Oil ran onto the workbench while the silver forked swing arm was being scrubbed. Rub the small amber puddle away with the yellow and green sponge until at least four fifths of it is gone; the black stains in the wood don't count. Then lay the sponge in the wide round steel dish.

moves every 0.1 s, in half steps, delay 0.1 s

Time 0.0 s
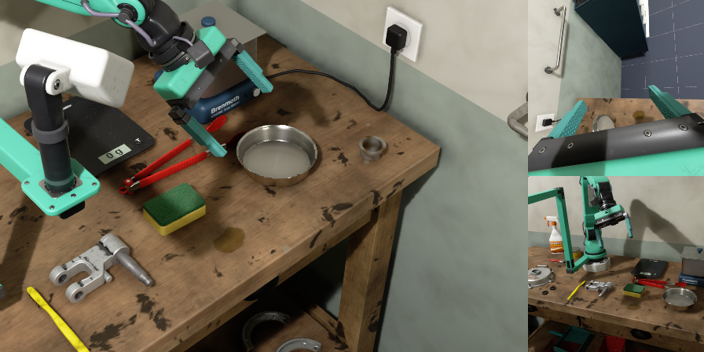C544 R497700483564576490448533421110

hold
R491510508507506501500
R476524521518518501495
R455544539534532503500
R438562553547546504492
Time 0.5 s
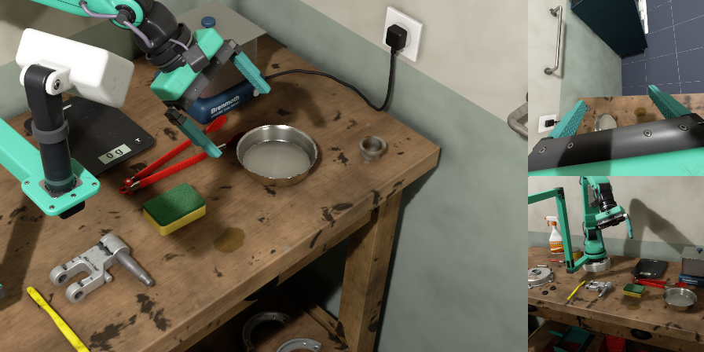C544 R495702485563577491443537427108

R426578565555556507500
R420588570559562509497
R419596572559566512500
R419600572558568513496
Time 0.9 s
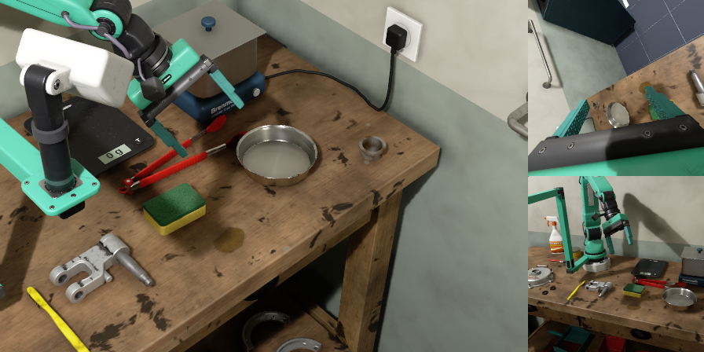C544 R483715495558581496424553463099

R422604569557570514500
R425608566555570516497
R429612562551570517500
R435618559549570519500
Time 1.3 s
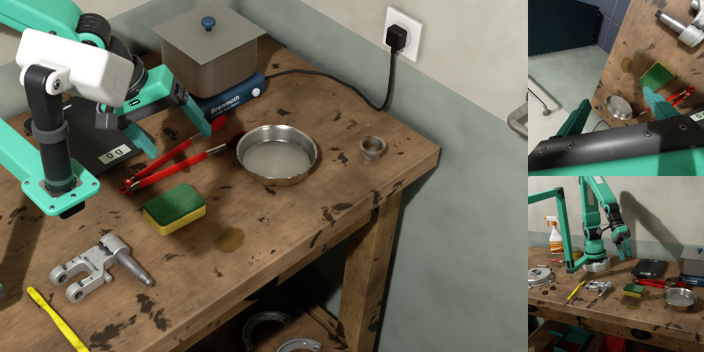C544 R470732506551586501415551513092

R442620552547570519500
R449622545541570519496
R459612535535562516500
R472598525527552513500
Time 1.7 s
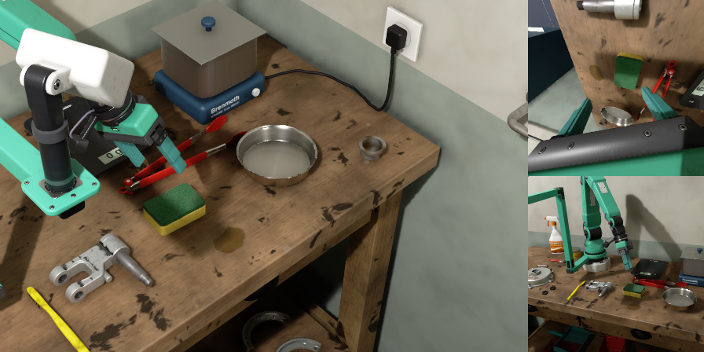C544 R461753514544590505425533557088

R483568517518536510500
R491538508
hold
hold
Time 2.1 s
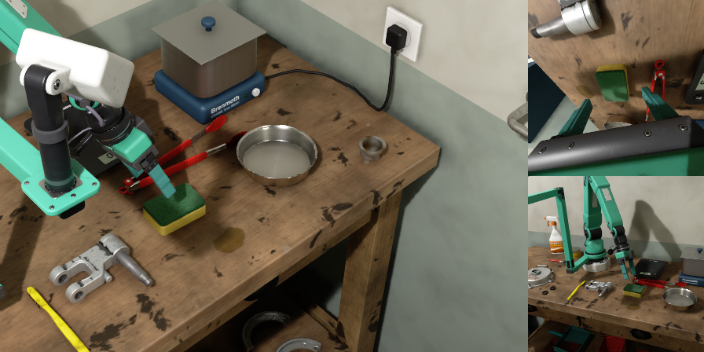C544 R458763517540592506437523574088

hold
R503502500500500500500
R514518500501502499500
R528536500501504499500
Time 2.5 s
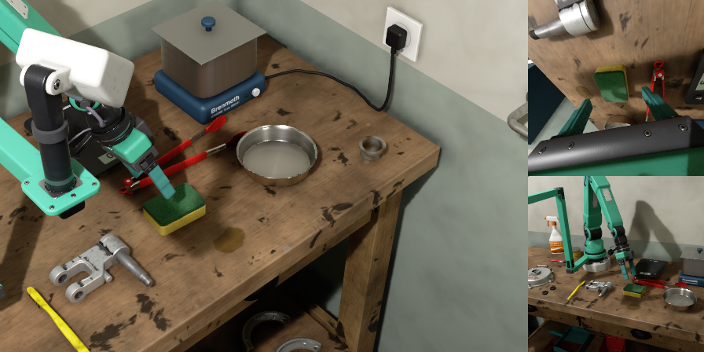C544 R458764517540592506437523574088

R535554502
R537562500500504500500
R530560502
R524552502500502500480
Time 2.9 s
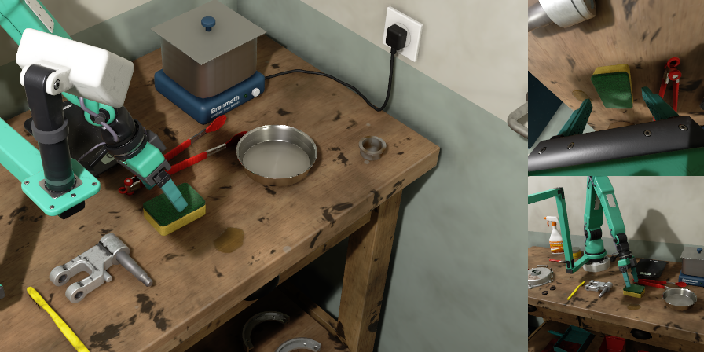C544 R463773517540591505439522576088

R516536501
R507522501
hold
hold
